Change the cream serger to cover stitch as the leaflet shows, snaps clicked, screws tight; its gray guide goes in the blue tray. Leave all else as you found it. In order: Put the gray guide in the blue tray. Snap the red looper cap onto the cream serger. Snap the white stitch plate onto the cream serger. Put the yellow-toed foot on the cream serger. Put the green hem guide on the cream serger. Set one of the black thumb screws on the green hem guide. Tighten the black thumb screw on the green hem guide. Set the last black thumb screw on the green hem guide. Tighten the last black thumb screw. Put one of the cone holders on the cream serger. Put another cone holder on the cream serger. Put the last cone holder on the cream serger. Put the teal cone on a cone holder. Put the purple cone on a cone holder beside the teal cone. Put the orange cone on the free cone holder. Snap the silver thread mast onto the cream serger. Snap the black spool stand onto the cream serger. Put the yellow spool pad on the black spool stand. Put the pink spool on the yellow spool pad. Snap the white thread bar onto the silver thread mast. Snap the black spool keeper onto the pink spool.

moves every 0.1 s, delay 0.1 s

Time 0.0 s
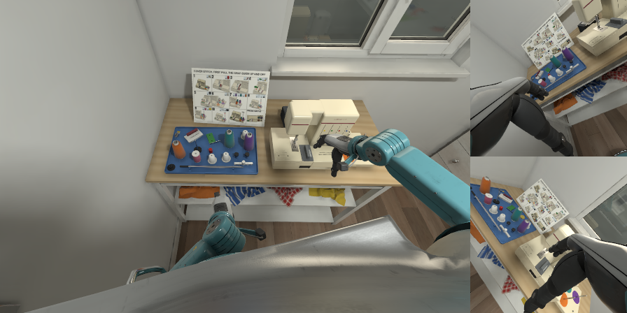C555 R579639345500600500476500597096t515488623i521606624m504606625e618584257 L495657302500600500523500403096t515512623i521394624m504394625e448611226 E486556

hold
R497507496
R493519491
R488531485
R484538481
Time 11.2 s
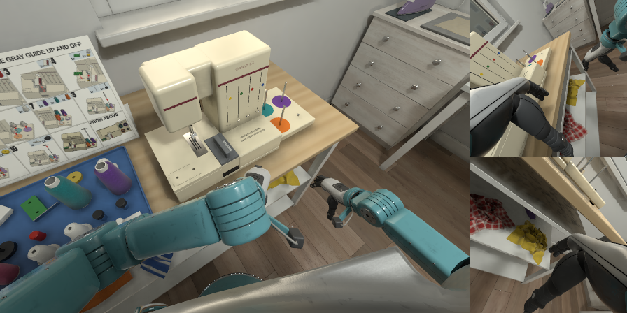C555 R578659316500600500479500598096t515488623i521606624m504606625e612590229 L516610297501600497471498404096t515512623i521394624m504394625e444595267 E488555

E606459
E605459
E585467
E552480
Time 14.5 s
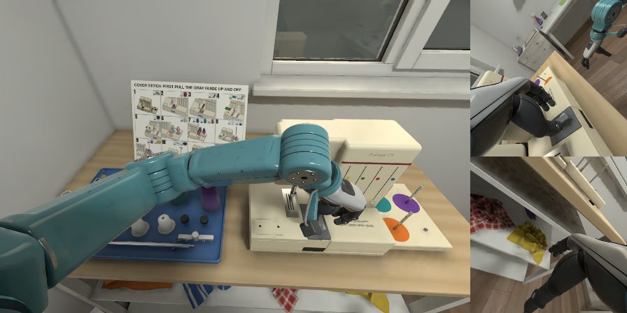C542 R611663257500600500537500593096t515488623i521606624m504606625e591594166 L552595312499599516400499498031t515477624i524432626m506430625e462572319 E522542

L500507509t500492499i499504499m500504499
Lt500499500i500501500m500501500
Li500499500m500499500
hold
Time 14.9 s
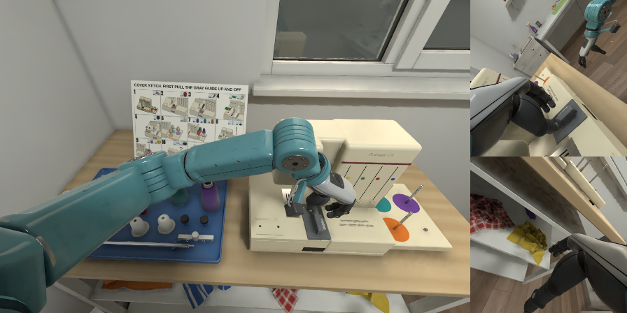C542 R611663257500600500537500593096t515488623i521606624m504606625e591594166 L552597315500599515400500503025t515473624i524434625m506433625e461572319 E522542

L500502500t500501500i500498500
L500510499
L500519499500500499500
L500522500
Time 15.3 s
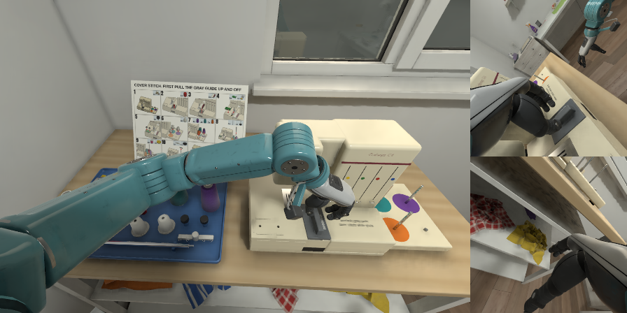C542 R611663257500600500537500593096t515488623i521606624m504606625e591594166 L552601315501599515400500503027t515474624i524432625m506432625e460575318 E522542

L500520500
L500512500
hold
L500500500
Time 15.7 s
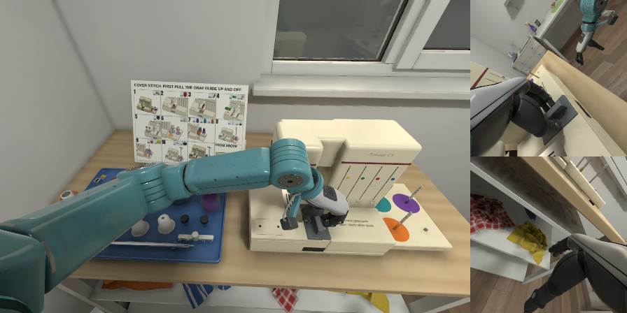C542 R611663257500600500537500593096t515488623i521606624m504606625e591594166 L552606315501599515400500503027t515474624i524432625m506432625e459577316 E522542

Lt500497500i500502500m500503500
Lt500495500i500504500m500505500
Li500504500
Lt500496500i500504500m500505500
Lt500496500i500504500m500505500
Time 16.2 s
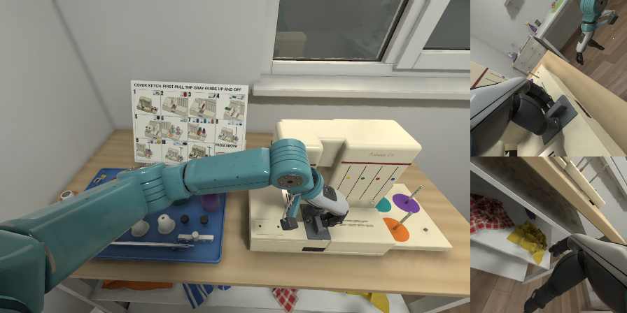C542 R611663257500600500537500593096t515488623i521606624m504606625e591594166 L552606315501599515400501503018t515469624i524436625m506437625e459577316 E522542

Li500504500m500505500
Lt500496500i500504500m500505500
Lt500496500i500505500m501500500
Lt500501500i500505500
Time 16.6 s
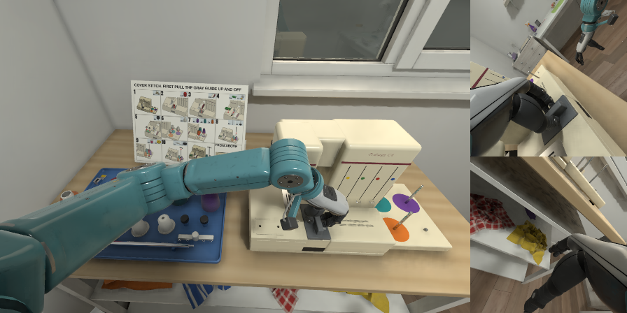C542 R611663257500600500537500593096t515488623i521606624m504606625e591594166 L552606315501599515400501503012t515467625i524440626m506440626e459577316 E522542

Lt500494498i500502499m500504498
Lt501484494i499507497m499510496
Lt503474489i498511495m499514494
Lt503472488i497513494m499514493
Li497513495
hold
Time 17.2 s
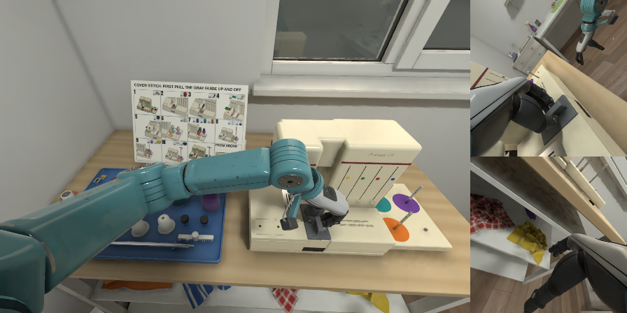C542 R611663257500600500537500593096t515488623i521606624m504606625e591594166 L552606315501599515400501503008t515465624i523442625m507441625e459577316 E522542

hold
L499487500
L496474498
L484470492499499500500
L470476485498498500500
